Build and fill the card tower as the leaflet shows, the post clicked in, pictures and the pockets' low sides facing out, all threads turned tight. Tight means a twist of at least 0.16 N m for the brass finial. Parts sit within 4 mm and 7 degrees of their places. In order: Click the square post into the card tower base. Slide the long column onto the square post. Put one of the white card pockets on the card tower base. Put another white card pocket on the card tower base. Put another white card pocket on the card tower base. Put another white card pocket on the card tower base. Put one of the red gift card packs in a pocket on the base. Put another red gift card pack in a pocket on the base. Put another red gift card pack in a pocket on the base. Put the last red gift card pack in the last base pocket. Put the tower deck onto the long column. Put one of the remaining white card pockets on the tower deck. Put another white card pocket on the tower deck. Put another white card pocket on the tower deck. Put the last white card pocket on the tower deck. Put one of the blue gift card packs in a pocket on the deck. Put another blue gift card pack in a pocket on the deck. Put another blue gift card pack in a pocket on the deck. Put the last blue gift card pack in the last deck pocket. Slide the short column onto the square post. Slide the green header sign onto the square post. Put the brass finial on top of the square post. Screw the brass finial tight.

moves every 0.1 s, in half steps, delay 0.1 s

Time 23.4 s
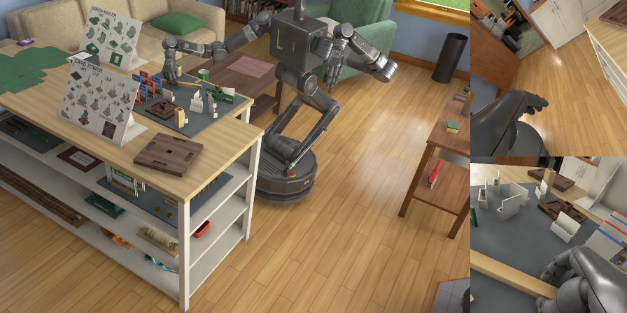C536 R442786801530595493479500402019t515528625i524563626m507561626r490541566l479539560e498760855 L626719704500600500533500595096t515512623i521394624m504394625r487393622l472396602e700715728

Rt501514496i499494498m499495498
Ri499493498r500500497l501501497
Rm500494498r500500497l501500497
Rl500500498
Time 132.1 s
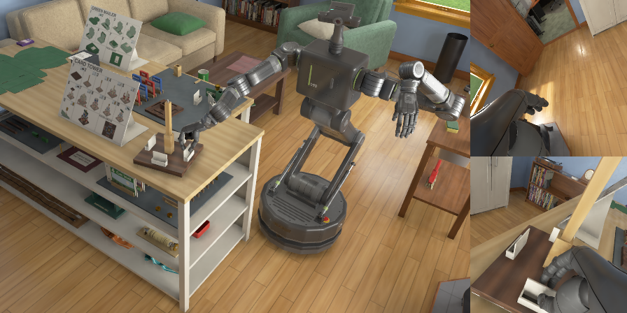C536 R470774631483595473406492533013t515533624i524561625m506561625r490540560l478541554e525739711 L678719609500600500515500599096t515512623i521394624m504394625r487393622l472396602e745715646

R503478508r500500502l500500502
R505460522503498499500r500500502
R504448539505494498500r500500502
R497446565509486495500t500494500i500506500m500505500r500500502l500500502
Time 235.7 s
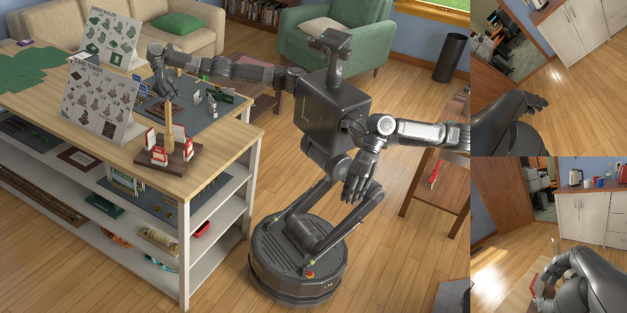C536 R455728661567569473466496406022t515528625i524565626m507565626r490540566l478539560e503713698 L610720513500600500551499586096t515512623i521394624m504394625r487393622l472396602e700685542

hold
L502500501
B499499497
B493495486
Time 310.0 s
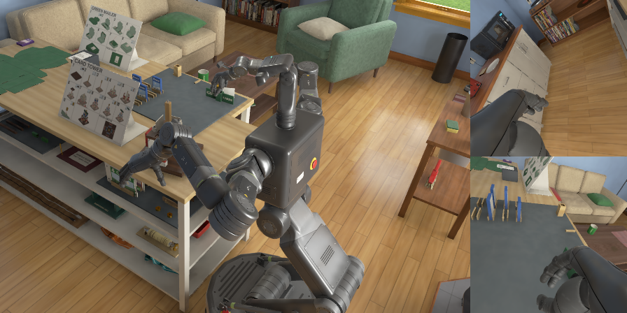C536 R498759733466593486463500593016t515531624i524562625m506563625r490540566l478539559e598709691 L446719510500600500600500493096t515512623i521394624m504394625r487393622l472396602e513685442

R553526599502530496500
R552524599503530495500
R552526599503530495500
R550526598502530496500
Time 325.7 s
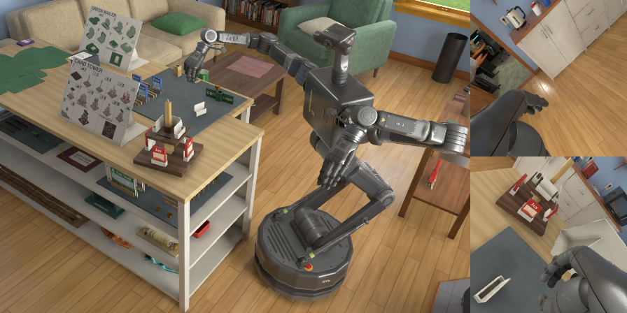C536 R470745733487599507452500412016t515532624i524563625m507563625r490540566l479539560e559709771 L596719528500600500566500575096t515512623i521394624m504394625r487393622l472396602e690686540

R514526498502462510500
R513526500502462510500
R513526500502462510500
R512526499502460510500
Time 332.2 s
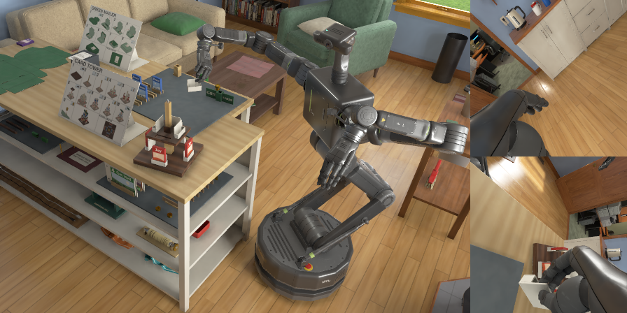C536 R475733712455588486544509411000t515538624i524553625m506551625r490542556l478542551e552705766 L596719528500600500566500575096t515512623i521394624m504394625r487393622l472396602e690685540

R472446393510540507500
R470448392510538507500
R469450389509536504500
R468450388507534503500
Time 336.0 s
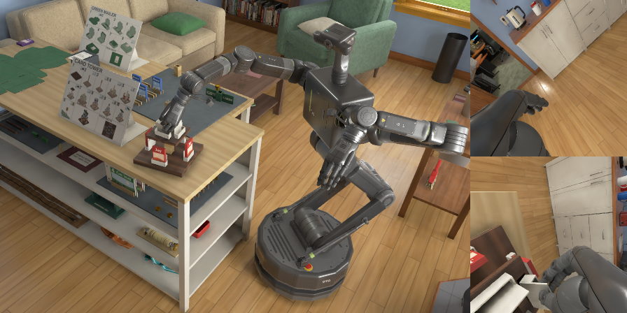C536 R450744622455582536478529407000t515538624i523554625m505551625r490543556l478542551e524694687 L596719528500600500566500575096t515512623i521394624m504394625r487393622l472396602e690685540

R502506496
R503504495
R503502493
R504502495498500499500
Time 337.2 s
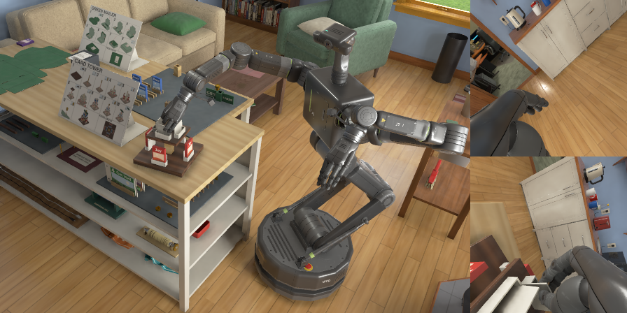C536 R451746625453588512479502402000t515538624i523554625m505551625r490543556l478542551e522698704 L596719528500600500566500575096t515512623i521394624m504394625r487393622l472396602e690685540

R501504503
hold
hold
Rt499507498m500495497
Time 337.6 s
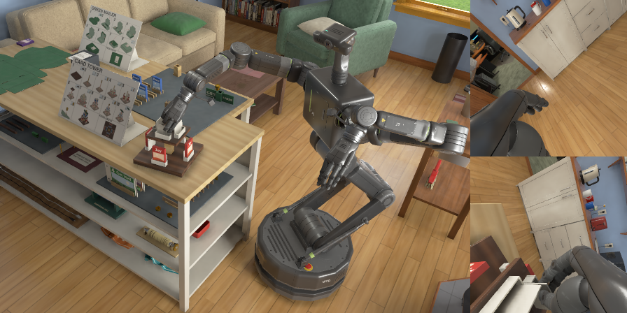C536 R451746625453588510479500402000t515538624i523553625m505551625r490543556l478542551e522698707 L596719528500600500566500575096t515512623i521394624m504394625r487393622l472396602e690685540

Rt500502499i500499499m500498499
Rt500499500i500501500m500501500
Rt500499500i500502500m500502500
Rt500499500i500502500m500502500
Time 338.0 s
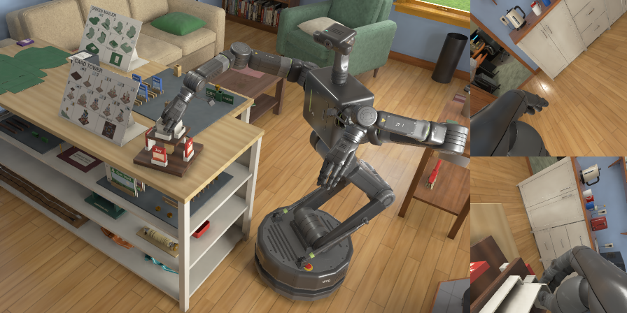C536 R451746625453588510479500402001t515536624i523554625m506552625r490543556l478542551e522698707 L596719528500600500566500575096t515512623i521394624m504394625r487393622l472396602e690685540

Rt500498500i500503500m500502500
Rt500496500i500505500m500506500r500499501l500499501
Rm500508500r500500503
Rt500498500r500499504l500499504
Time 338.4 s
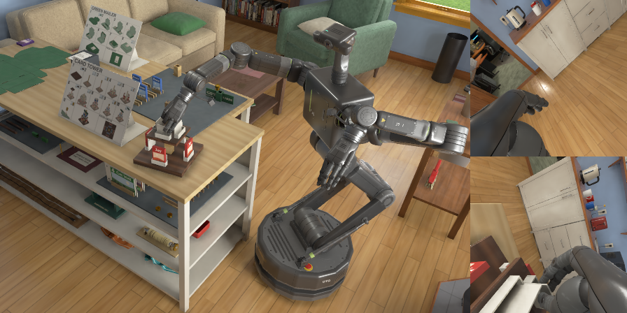C536 R451746625453588510479500402007t515534624i523558625m506555625r490543556l478541551e522698707 L596719528500600500566500575096t515512623i521394624m504394625r487393622l472396602e690685540

Ri500502500r500497504
R502500501m501501500r500498506l501499506
R509488500r500500504e504482502
R516470499i500500501r500501503l501499504
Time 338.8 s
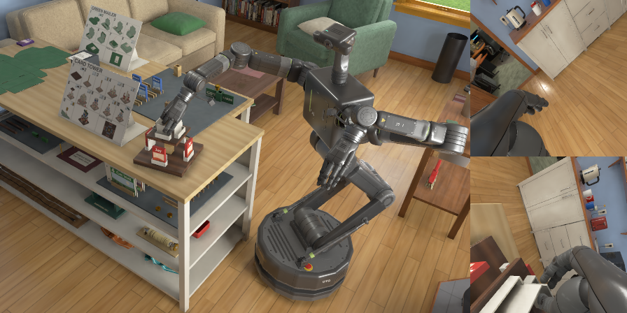C536 R451746625453588510479500402013t515532624i523561625m506561625r490540562l478540555e522698707 L596719528500600500566500575096t515512623i521394624m504394625r487393622l472396602e690685540

R519444498r500500502
R519432498t500496500i500504500m500504500
R512436499t500494500i500505500m500506500
R504454500
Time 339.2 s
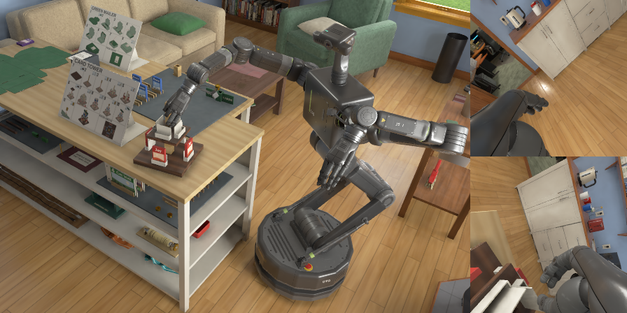C536 R455735624453588510479500402018t514530624i523563625m507563625r490540566l479539559e523693708 L596719528500600500566500575096t515512623i521394624m504394625r487393622l472396602e690686540

R500476500
hold
hold
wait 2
B497496502
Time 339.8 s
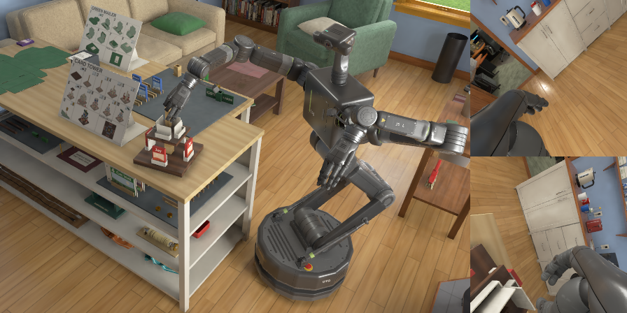C536 R455730624453588510479500402025t514527624i523566625m507567625r490540566l479539559e524690707 L596719528500600500566500575096t515512623i521394624m504394625r487393622l472396602e690686540

B491489507
B484480512
B478472516
B473465520
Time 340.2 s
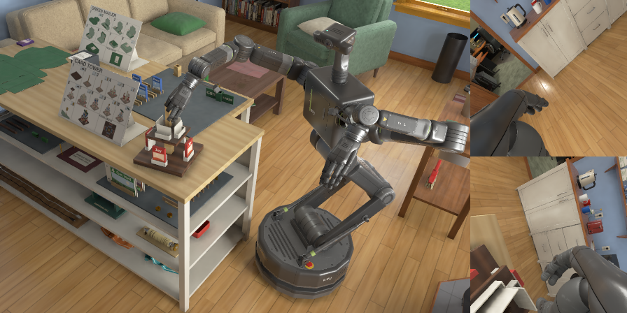C536 R457731625453588510481501402025t514527624i523566625m507567625r490540566l479539559e524690710 L599719531500600501565499576096t515512623i521394624m504394625r487393622l472396602e694686546

B468459524
B464454528
B461449530
B459446532
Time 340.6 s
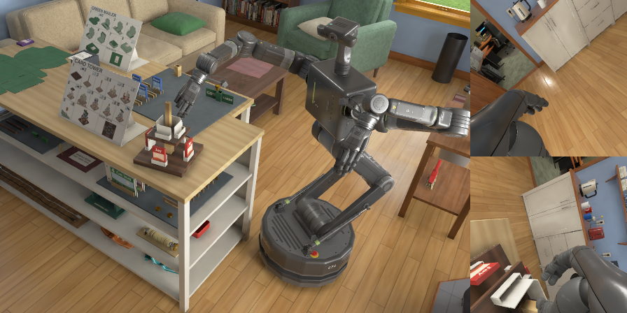C536 R466730634452588507487501401025t514527624i523566625m507567625r490540566l479539559e527690723 L614719550500600500560500580096t515512623i521394624m504394625r487393622l472396602e707686570

B457443533
B456443534
B457443533
B459446532
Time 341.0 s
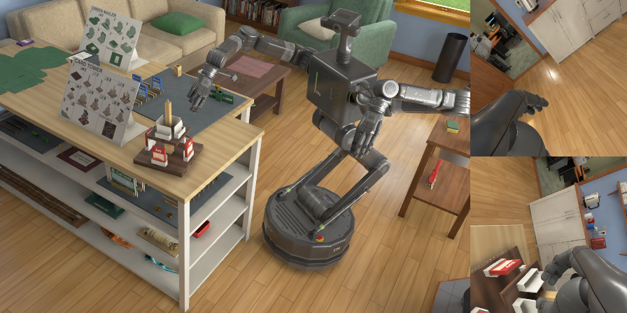C536 R477730646452588502497500400025t514527624i523566625m507567625r490540566l479539559e530690740 L633719577500600500552500585096t515512623i521394624m504394625r487393622l472396602e724686606

B461448531
B464453528
B467458525
B472465521
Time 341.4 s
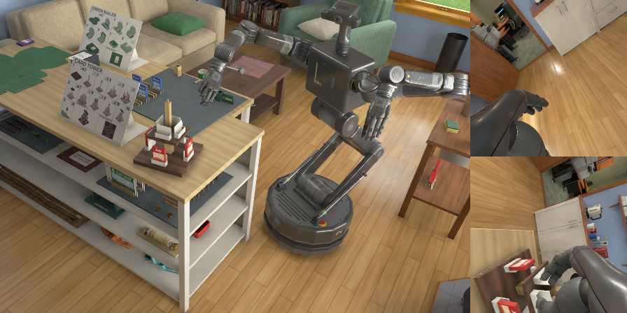C536 R487730659452588498506500400025t514527624i523566625m507567625r490540566l479539559e531690757 L648719604500600500544500590096t515512623i521394624m504394625r487393622l472396602e736686641

B478472517
B484480512
B491488507
B496494503
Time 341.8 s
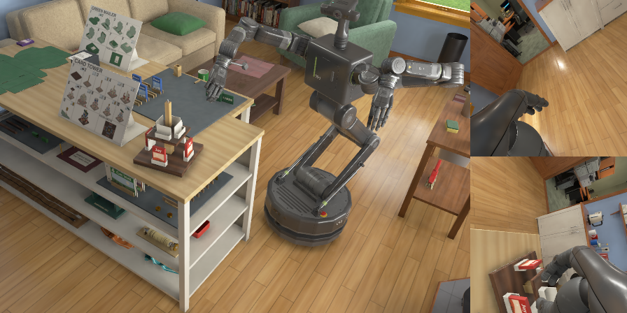C536 R492730667452588495511500401025t514527624i523566625m507567625r490540566l479539559e531690767 L656719620500600500539500592096t515512623i521394624m504394625r487393622l472396602e742686661

B497493503
B494485508
B490474514
B487464519
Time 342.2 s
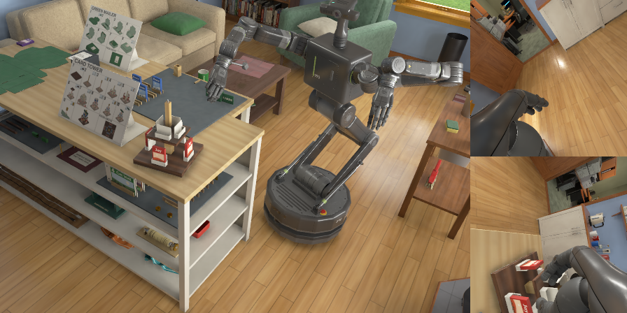C536 R493730667452588495512501401025t514527624i523566625m507567625r490540566l479539559e530690769 L657720622500600501538499592096t515512623i521394624m504394625r487393622l472396602e742686666

B484456523
B482448527
B480443530
B478438532
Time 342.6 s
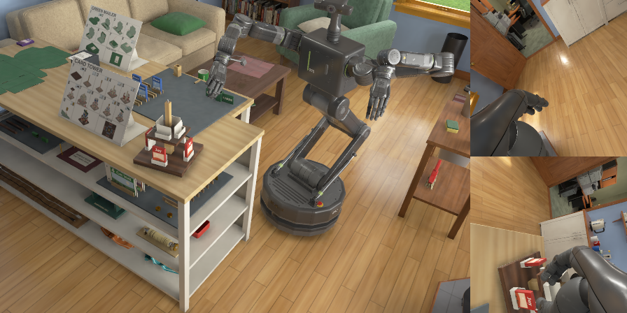C536 R492730676453588492518500402025t514527624i523566625m507567625r490540566l479539559e523690779 L660719642500600500532500595096t515512623i521394624m504394625r487393622l472396602e742686690

B477435534
B477433535
B477433535
B478436534
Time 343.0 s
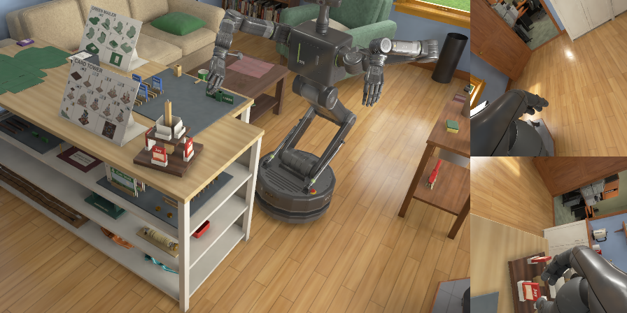C536 R491730688454588487528501404025t514527624i523566625m507567625r490540566l479539559e512690794 L661719671500600500523500597096t515512623i521394624m504394625r487393622l472396602e738686727

B479440532
B480444530
R500502500 B482450526
B485458522
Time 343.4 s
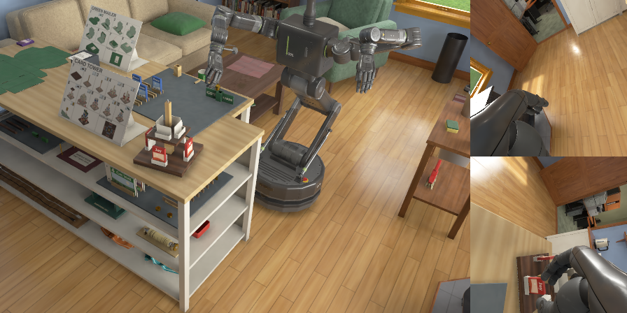C536 R489730700455588483537500407025t514527624i523566625m507567625r490540566l479539559e500690807 L659719698500600500513500599096t515512623i521394624m504394625r487393622l472396602e731686761

B488467517
B492478512
B495487507
hold
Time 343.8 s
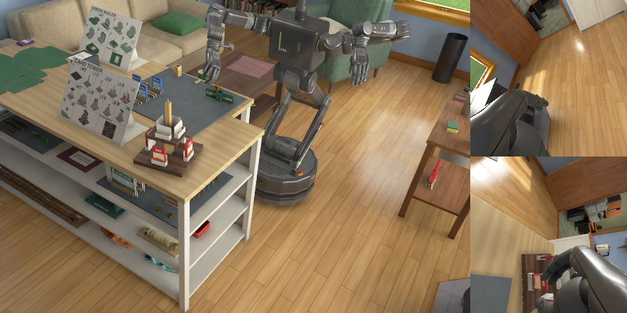C536 R486730706456588480542500409025t514527624i523566625m507567625r490540566l479539559e492690814 L657719714500600500508500600096t515512623i521394624m504394625r487393622l472396602e725686780

hold
hold
R489506510502504496500
R476510524503510493500
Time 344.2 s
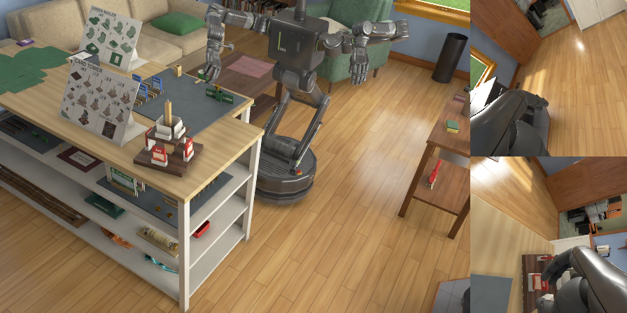C536 R487730706456588480542500409025t514527624i523566625m507567625r490540566l479539559e492690814 L657719714500600500508500600096t515512623i521394624m504394625r487393622l472396602e725686781

R459518541504516486500
R448522551507520481500
R434528562506526477500
R429528569507530475500e476508548
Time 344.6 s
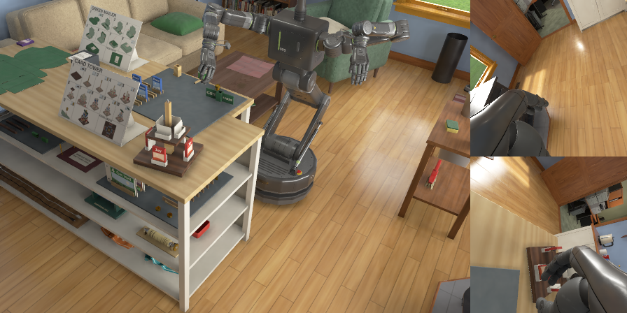C536 R480733713462591487534500406025t514527624i523566625m507567625r490540566l479539559e488692819 L657719714500600500508500600096t515512623i521394624m504394625r487393622l472396602e725686781

R428532570506530472500
R428530570505530474500
R427532572504530473500
R425530571502530472500
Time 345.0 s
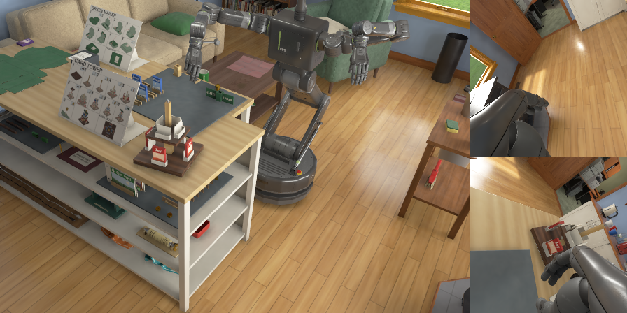C536 R467739727478597497514500401025t514527624i523566625m507567625r490540566l479539559e483695829 L657719715500600500508500600096t515512623i521394624m504394625r487393622l472396602e725686781

R425530571500528471500e482520549
R426534574499528473500
R426532574499530473500
R426534574497530472500
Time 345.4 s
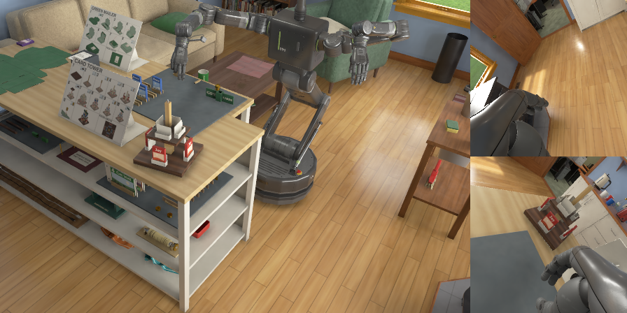C536 R453744741496600500494499400025t514527624i523566625m507567625r490540566l479539559e479700839 L657719715500600500508500600096t515512623i521394624m504394625r487393622l472396602e725685781

R427532572495530473500
R426532574494530475500
R428532575494530475500e492524536
R427532577492530474500e494522532
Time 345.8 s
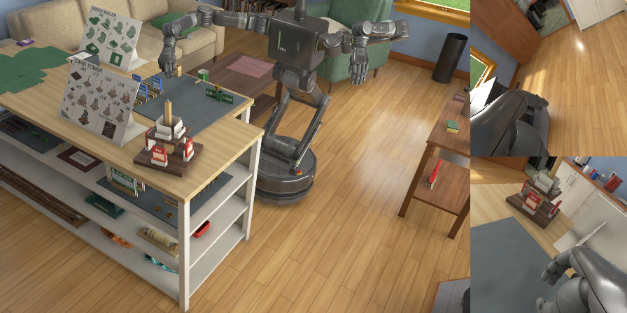C536 R439751756514599496473500404025t514527624i523566625m507567625r490540566l479539559e476706848 L657719715500600500508500600096t515512623i521394624m504394625r487393622l472396602e725685781

R428534575489528475500e495524526
R429532573487528476500
R434534571489528477500
R444528560489524480500
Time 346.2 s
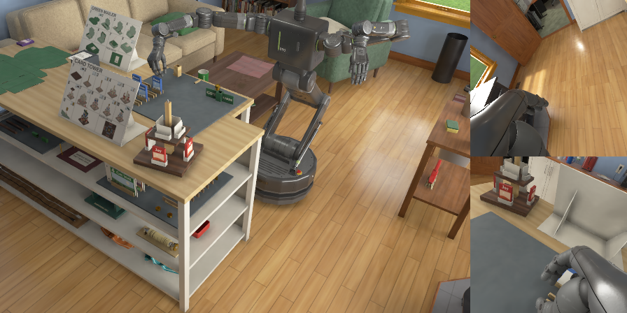C536 R425757770529594485455500411025t514527624i523566625m507567625r490540566l479539559e476711853 L657719715500600500508500600096t515512623i521394624m504394625r487393622l472396602e725686781

R457520546491518487500
R471516531495512491500
R486508516497506497500
R496504505
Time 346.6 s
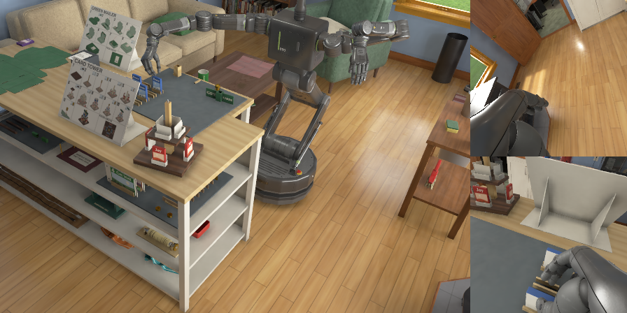C536 R416761780537589475443500418025t514527624i523566625m507567625r490540566l479539559e475716855 L657719715500600500508500600096t515512623i521394624m504394625r487393622l472396602e725686781

R500502500
hold
hold
hold
hold
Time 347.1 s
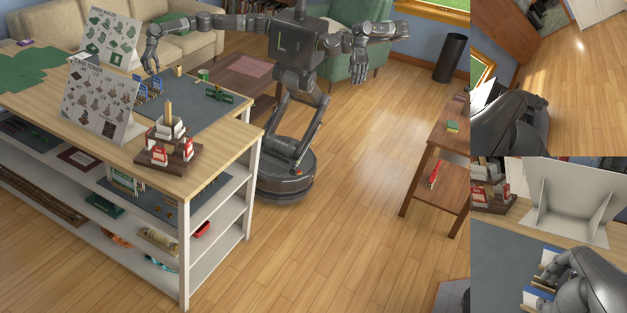C536 R416761780537589474442500418025t514527624i523566625m507567625r490540566l479539559e476716854 L657719715500600500508500600096t515512623i521394624m504394625r487393622l472396602e725686781

R501502498
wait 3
R500512500500502500500
R500522500
R499532502
R500536500
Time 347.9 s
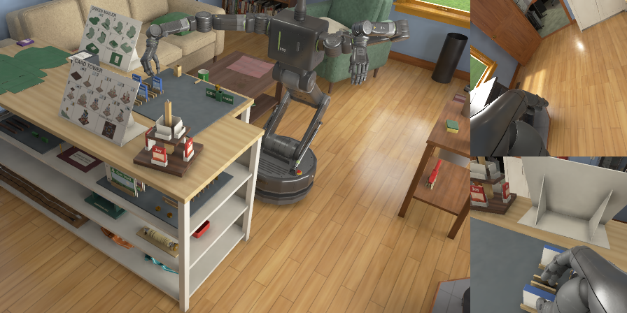C536 R416763780537589473442500419025t514527624i523566625m507567625r490540566l479539559e476717855 L657719715500600500508500600096t515512623i521394624m504394625r487393622l472396602e725686781

R500534500
R500526500
hold
R500506500
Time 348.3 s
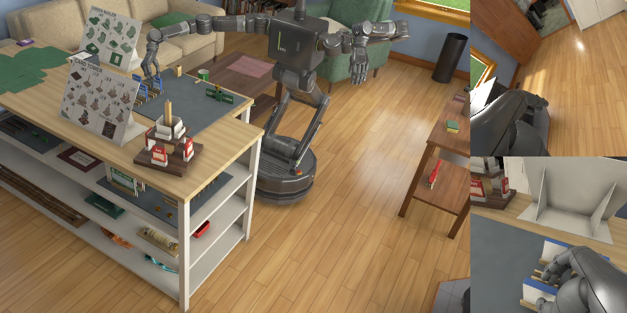C536 R416769780537589473442500419025t514527624i523566625m507567625r490540566l479539559e476720854 L657719715500600500508500600096t515512623i521394624m504394625r487393622l472396602e725686781

hold
Rt501504500i500495500m500496500
hold
Ri500494500m500495501
Rt500503501i500494500m500495501
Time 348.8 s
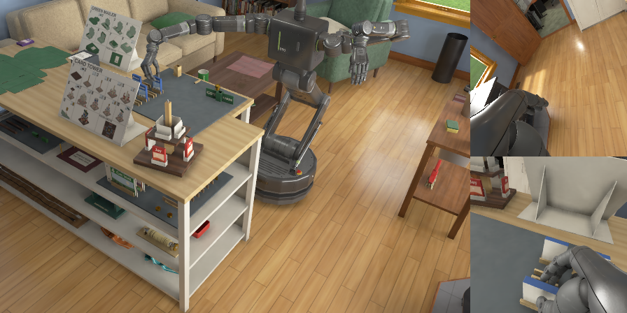C536 R416769780537589473442500419019t515529624i523562626m507564625r490540566l479539559e476720854 L657719715500600500508500600096t515512623i521394624m504394625r487393622l472396602e725686781

Ri500494500m500495500
Rt500504500i500494499m500493499
Rt500506500i500494500m500494500
Rt500501500i500499500m500494500
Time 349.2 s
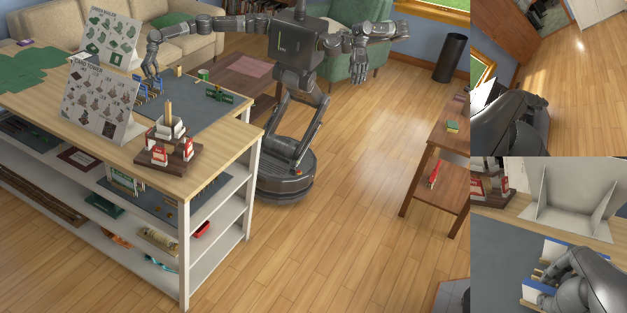C536 R416769780537589473442500419010t515532625i524556626m507558626r490540566l479539559e476720854 L657719715500600500508500600096t515512623i521394624m504394625r487393622l472396602e725686781

Rt500505499i500498499m500499499
Rt501510497i499496498m499498498r500500498l500500498
Rt501515495i499495498m499496497r500500497l501500497
Rm499495497r500500497
